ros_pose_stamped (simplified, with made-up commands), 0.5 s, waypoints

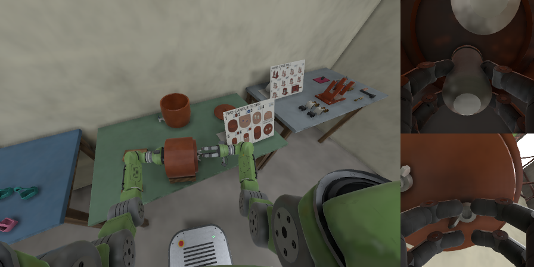R 498 -87 160, 8 100 0, -58 5 82, 6, tips 18 -11 131, 18 11 131, -18 11 131, -18 -11 130. L 507 25 159, -7 -100 1, 100 -7 0, 26, tips 18 21 145, 18 -21 145, -18 -22 145, -18 22 145. Base. Head -10 50. Camera 110 -13 794, 63 -11 -77, -17 -98 0
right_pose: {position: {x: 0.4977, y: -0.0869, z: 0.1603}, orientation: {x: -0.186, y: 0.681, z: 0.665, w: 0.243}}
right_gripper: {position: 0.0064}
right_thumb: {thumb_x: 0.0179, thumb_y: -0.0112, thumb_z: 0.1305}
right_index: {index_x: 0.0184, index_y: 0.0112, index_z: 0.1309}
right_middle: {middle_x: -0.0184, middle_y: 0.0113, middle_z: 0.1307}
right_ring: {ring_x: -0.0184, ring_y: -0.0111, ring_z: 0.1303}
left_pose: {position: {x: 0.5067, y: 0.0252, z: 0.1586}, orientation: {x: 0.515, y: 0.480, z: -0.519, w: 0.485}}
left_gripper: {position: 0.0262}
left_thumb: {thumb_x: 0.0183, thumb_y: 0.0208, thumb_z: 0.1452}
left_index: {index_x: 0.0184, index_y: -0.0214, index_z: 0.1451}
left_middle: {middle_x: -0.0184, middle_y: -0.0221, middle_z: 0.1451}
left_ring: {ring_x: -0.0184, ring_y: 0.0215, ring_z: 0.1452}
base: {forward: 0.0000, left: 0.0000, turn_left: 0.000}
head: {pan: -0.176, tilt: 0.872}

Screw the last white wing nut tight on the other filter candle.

right_pose: {position: {x: 0.4989, y: -0.0732, z: 0.1600}, orientation: {x: 0.052, y: 0.704, z: 0.708, w: 0.007}}
right_gripper: {position: 0.0066}
right_thumb: {thumb_x: 0.0179, thumb_y: -0.0107, thumb_z: 0.1302}
right_index: {index_x: 0.0184, index_y: 0.0115, index_z: 0.1310}
right_middle: {middle_x: -0.0184, middle_y: 0.0115, middle_z: 0.1308}
right_ring: {ring_x: -0.0184, ring_y: -0.0107, ring_z: 0.1300}
left_pose: {position: {x: 0.5066, y: 0.0244, z: 0.1588}, orientation: {x: 0.515, y: 0.479, z: -0.520, w: 0.485}}
left_gripper: {position: 0.0108}
left_thumb: {thumb_x: 0.0168, thumb_y: -0.0077, thumb_z: 0.1319}
left_index: {index_x: 0.0224, index_y: 0.0206, index_z: 0.1201}
left_middle: {middle_x: -0.0144, middle_y: 0.0217, middle_z: 0.1172}
left_ring: {ring_x: -0.0144, ring_y: -0.0215, ring_z: 0.1182}
base: {forward: 0.0000, left: -0.0001, turn_left: 0.000}
